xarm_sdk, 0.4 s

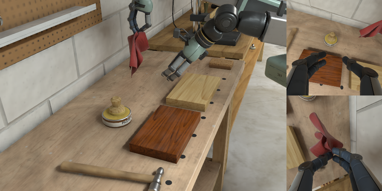R 592 -560 268, 17 -25 -95, 60 -74 30, 0, tips 0 -13 145, 12 2 145, -12 2 146. L 600 -215 222, 48 -49 -73, -60 -79 14, 40, tips 0 29 145, 12 -28 146, -12 -28 146. Camera 969 613 615, -28 -84 -47, -94 34 -5
right.set_servo_cartesian([592.3, -560.2, 268.0, 162.4, 1.6, 38.8])
right.set_gripper_position(0)
right.move_thumb(0.0, -13.4, 144.6)
right.move_index(11.5, 1.8, 145.5)
right.move_middle(-11.5, 2.2, 146.4)
left.set_servo_cartesian([599.8, -215.2, 221.9, 169.2, -41.9, -29.7])
left.set_gripper_position(269)
left.move_thumb(0.0, 29.0, 145.2)
left.move_index(11.5, -28.0, 146.4)
left.move_middle(-11.5, -28.0, 146.1)

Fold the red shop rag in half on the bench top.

right.set_servo_cartesian([609.9, -529.8, 287.9, 161.1, 0.0, 30.0])
right.set_gripper_position(1)
right.move_thumb(0.0, -2.5, 139.9)
right.move_index(11.5, -5.8, 141.5)
right.move_middle(-11.5, -8.0, 141.3)
left.set_servo_cartesian([559.1, -310.7, 181.7, 173.3, -51.7, -44.5])
left.set_gripper_position(268)
left.move_thumb(0.0, 29.6, 145.1)
left.move_index(11.5, -28.4, 146.3)
left.move_middle(-11.5, -28.1, 146.0)
